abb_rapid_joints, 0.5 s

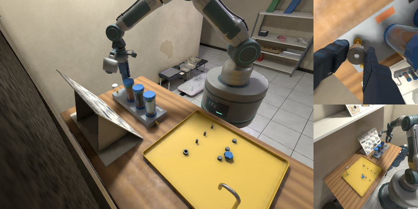R joints 41 41 81 5 60 2, 518 -398 130, 2 8 -100, 71 70 7, 29. Torso joints 142. Base. Camera 857 328 569, -47 -61 -64, -77 63 -4
MoveAbsJ [40.8,41.2,81.2,4.9,59.7,1.8], vmax, fine, tool0;
g_MoveTo 29.4;
Set_torso [142.0];
Set_base [0.0,0.0,0.0];

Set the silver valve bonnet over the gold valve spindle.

MoveAbsJ [40.8,42.8,82.0,4.8,57.0,1.5], vmax, fine, tool0;
g_MoveTo 1.0;
